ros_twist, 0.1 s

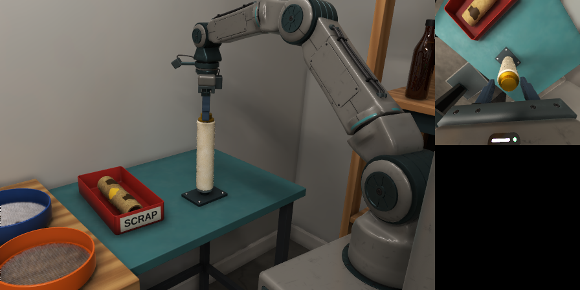R 699 3 277, 0 1 -100, 85 -52 0, 56. Camera -271 608 603, 78 -52 -35, -55 -84 3

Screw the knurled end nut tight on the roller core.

twist: {linear: {x: 0.000, y: 0.000, z: 0.000}, angular: {x: 0.00, y: 0.01, z: 1.84}}
gripper: {position: 0.056}
